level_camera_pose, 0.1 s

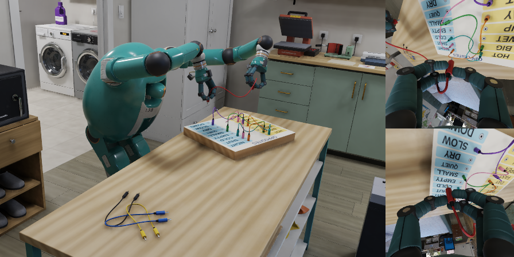R 105 497 1699, 34 94 -8, 53 -12 84, 1, tips 0 -11 130, 12 11 131, -12 2 130. L 312 450 1778, -22 81 -54, 81 46 37, 2, tips 0 12 130, 12 -10 132, -12 -4 129. Base. Camera 705, 2 35 94, 100 -6 0
R526624675534594492553488584001t500500500i500500500m500500500 L578612694478581446581546537002t500500500i500500500m500500500 B500500500

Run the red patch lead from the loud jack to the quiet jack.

R535627681538592496546485587000t500505498i500491495m500501501 L572614708483584449585539536000t500493496i500508495m500502498
